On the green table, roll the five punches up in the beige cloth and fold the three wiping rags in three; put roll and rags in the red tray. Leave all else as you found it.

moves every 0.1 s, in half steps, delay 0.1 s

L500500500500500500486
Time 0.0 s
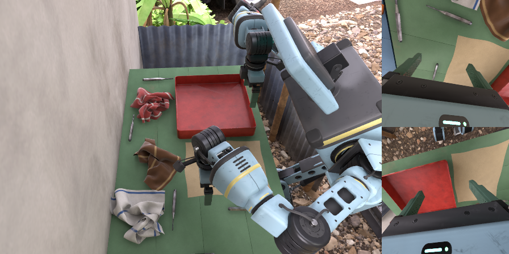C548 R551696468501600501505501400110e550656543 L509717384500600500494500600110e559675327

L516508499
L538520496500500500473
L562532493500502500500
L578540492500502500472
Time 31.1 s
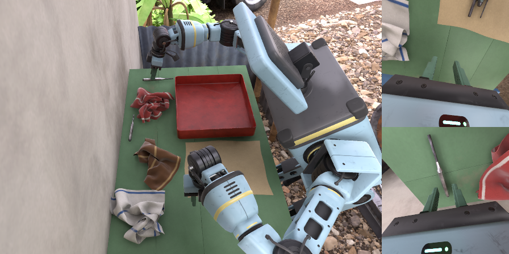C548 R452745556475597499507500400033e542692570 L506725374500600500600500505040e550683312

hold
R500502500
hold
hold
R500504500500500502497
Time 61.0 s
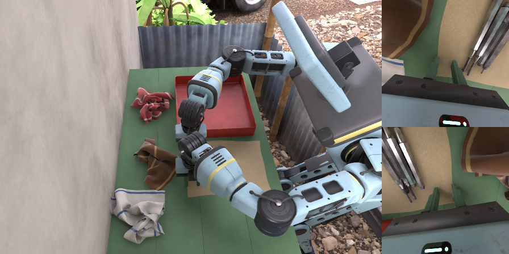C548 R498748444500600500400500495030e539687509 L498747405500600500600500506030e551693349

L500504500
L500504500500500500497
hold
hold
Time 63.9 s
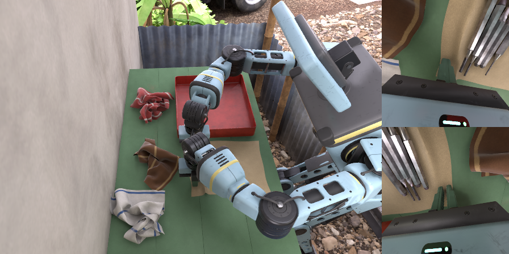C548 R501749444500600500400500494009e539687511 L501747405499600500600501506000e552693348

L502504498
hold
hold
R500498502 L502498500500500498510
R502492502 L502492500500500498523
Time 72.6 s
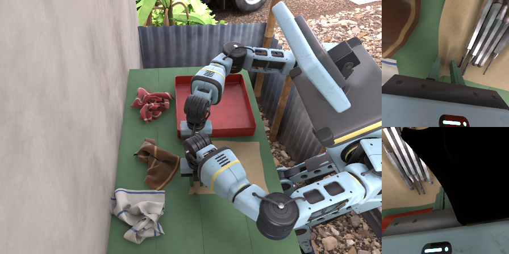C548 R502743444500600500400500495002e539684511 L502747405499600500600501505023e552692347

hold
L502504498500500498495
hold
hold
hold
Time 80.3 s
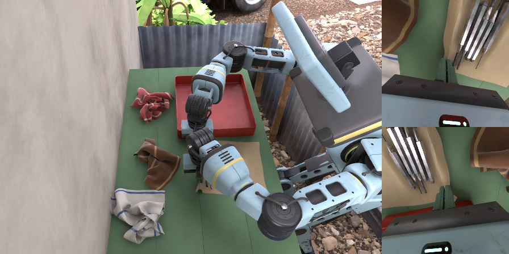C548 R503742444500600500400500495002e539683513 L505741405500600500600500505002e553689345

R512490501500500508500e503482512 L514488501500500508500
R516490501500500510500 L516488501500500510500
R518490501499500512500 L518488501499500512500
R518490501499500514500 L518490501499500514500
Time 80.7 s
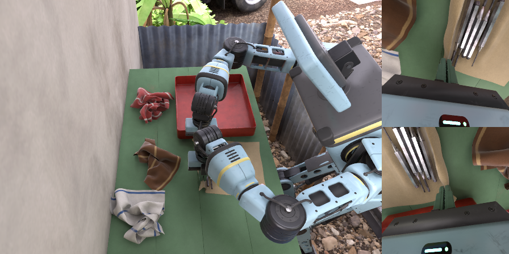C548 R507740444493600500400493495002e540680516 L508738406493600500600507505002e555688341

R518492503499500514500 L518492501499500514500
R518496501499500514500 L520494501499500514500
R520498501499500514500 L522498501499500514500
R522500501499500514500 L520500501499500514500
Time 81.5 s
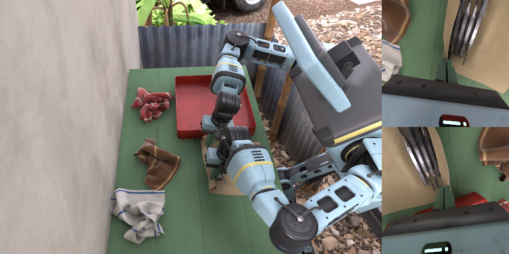C548 R515739445471596499404471494002e542676521 L518737406471596498596529505002e560686334

R522506503499500514500 L522504501499500514500
R520506503499500512500 L520504501499500512500
R518506501499500512500 L518504501500500510500
R514504501500500510500 L514502501500500508500
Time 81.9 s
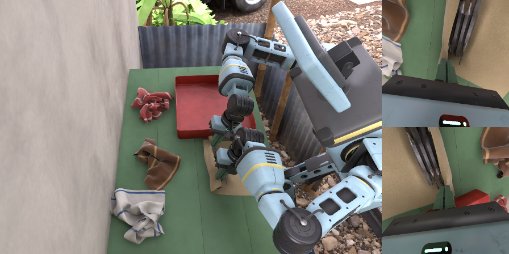C548 R520740445461592498408461495002e542675522 L522738406461592498592539505002e561687332

L508500500500500506500
R502500500
hold
hold
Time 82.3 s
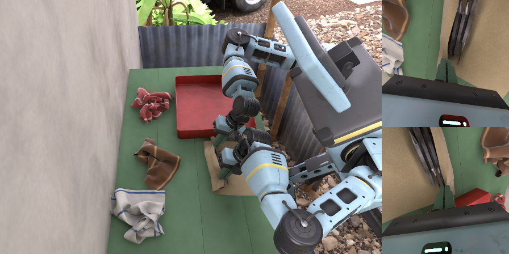C548 R521740445458591498409458495002e542675522 L524738406458591498590542505002e561687332

hold
R504500500500500504500 L506500500500500504500
R508502500500500508500 L510502500500500506500
R510502500500500510500 L512502501500500508500
R510502500500500510500e500492496 L514500501500500510500
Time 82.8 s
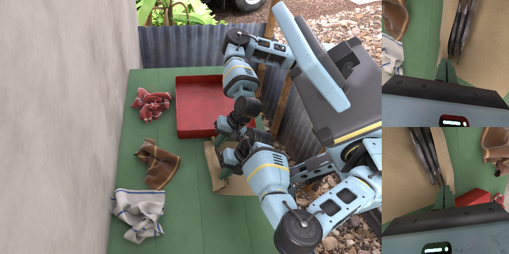C548 R523740445455589497411455495002e542675522 L525738407455589498589545505002e561687332

R510502500499502512500e500490492 L514502501499500512500
R512502501499500512500 L516502501499500512500
R514504503502500510500 L516504499499500512500
R512500501500500510500 L514500501499500512500
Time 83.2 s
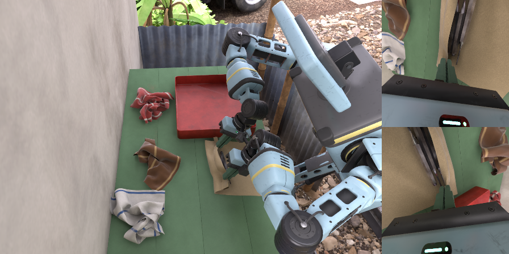C548 R525741445447585497415447495002e542674520 L528739407447585497585553505002e561688331

R514504501500500510500 L516504501500500508500
R512506501500500508500 L514504501500500508500
R512508501500500508500 L514506501500500508500
R514510501500500508500 L516508501500500508500
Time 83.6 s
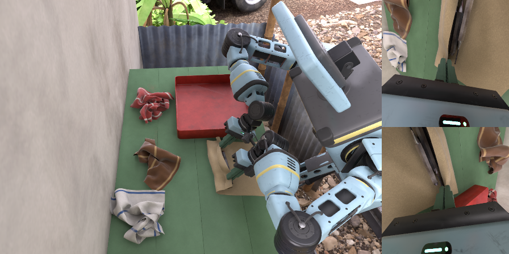C548 R528741445442581496419442495002e541674519 L531739407441581497581559505002e561689332

R514510501500500508500 L514510501500500508500
R512508501500500508500 L512510501500500506500
R510508500502500506500 L510508500500500506500
R508506500502502504500 L510506500
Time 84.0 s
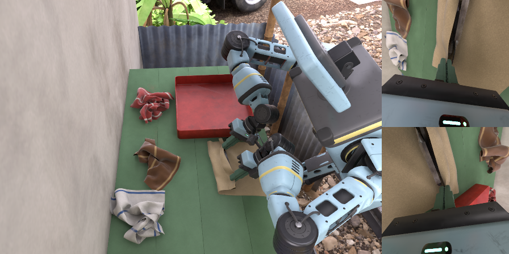C548 R531743445437578496423437495002e541676516 L534741407437578497578563505002e560692333

L506502500498500502500
L502500500
hold
hold
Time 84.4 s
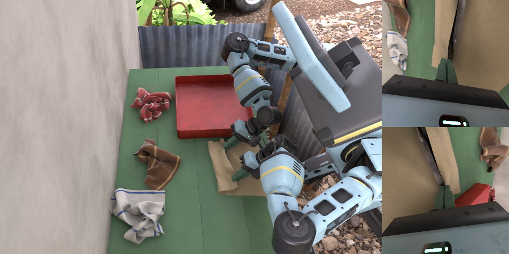C548 R531744445436577497423436496002e541676515 L535742407436577496577564504002e560692333

hold
R506502500 L502500500
R510502500500500500510 L504500500500500500510
R512502501500500500506 L506500500500500500505e498492500
R512500501500500500504 L506500500
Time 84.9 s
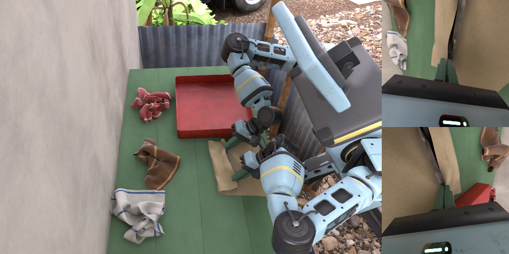C548 R533744445436577497423436496012e540676515 L536742407436577496577564504012e560691334

R510498500 L506500500
R510498500500500500510 L506498498500500500514
R510498500 L506498500
R508496500
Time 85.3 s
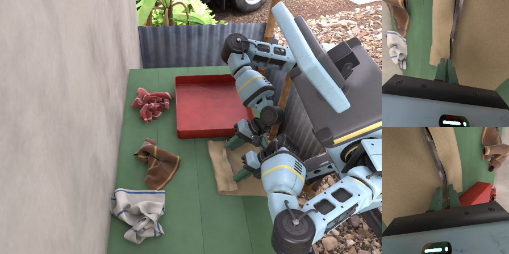C548 R535744446436577497423436496017e540676514 L537742407436577496577564504010e559691334

R504496500
L500500500
hold
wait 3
R498488502500498494500 L498488498500500494507
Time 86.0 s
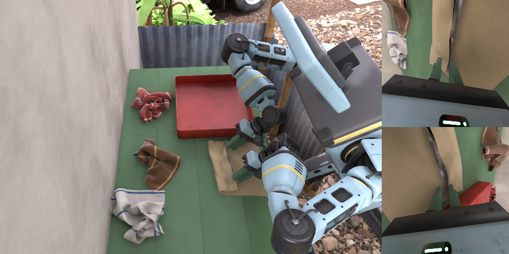C548 R536743446436577497423436496017e540676514 L537742407436577496577564504018e559691334

R496474504499498488497e509478524 L496476496501500488512
R494472504499500486500 L492468496501500486500
R492478504501500484496 L490470494503500484506
R488488501501500484500 L487474483501500478500
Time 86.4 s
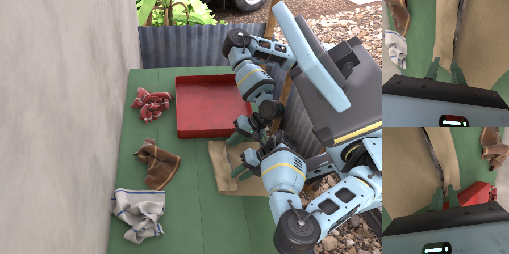C548 R535739446443582497418443495010e542672519 L536736407443582497582557504035e562686331

R484496501501500484500 L485476475501500476508
R482502499501500484500 L482478463501500474500
R480502499501500486490 L480480451501500472508
R480500499501500486500 L479482441501500472500
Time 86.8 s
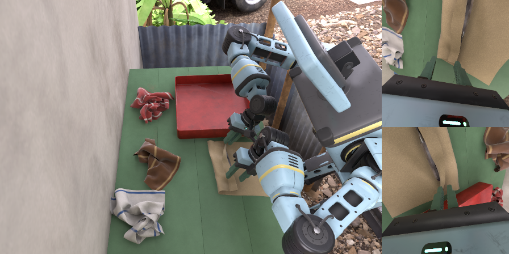C548 R531738447453588497412453495004e542673522 L533731400459591498591541505050e568683324

R482500499499500488500 L481484437501500472508
R486502501498500490500 L485486435501500474500
R490502502500500492500 L489488435501500478509e531494472
R494504500500500494500 L493490434501500482500
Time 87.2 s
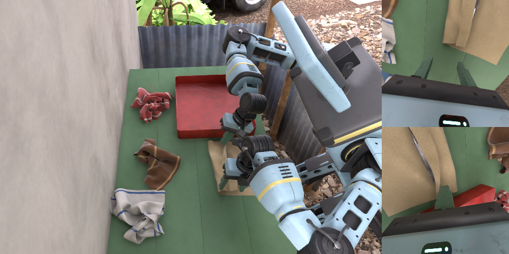C548 R528738447461592497408461495000e542674524 L529728386479598499598521505066e575683317

R498506498500500496500 L495492430501500484508
R500512498 L498494424501500486500
R500516496500500498500 L500494422499500488508
R498518496 L502494424499500488500
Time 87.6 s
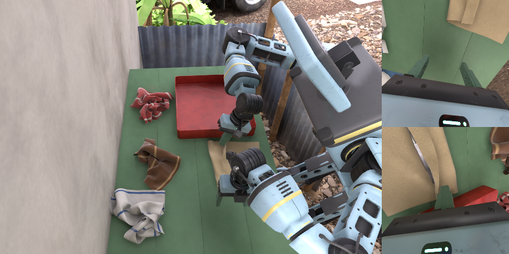C548 R527740446464593497407464495000e542676523 L529726370491600500599509505083e583684311

R498518496500500498500 L500496428500500490505
R500516498 L499496438500500492500
R500512498 L500498450498500492500e519496489
R500508498 L501498472
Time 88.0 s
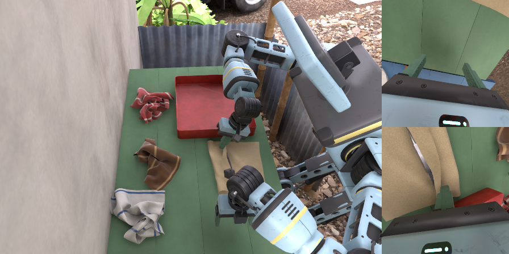C548 R527744446465594498406465495000e541678523 L529725355499600501600501505089e589685307

hold
hold
hold
hold
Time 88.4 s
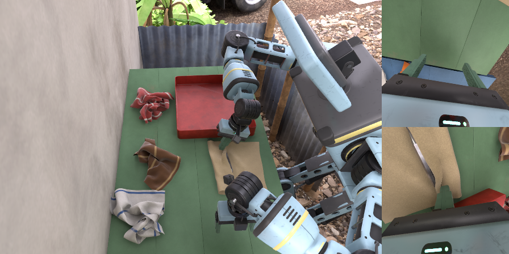C548 R527745445465594498406465495000e541678522 L529725353500600500600500505089e589684307

R504500490
R511500481
R513500475
R513500471
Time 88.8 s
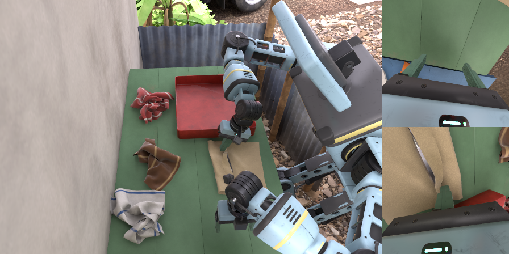C548 R529745443465594497406465495000e541678519 L529725353500600500600500505089e589684307

R514500467
R514500465e496494460
R512500463500500498500
R510500458
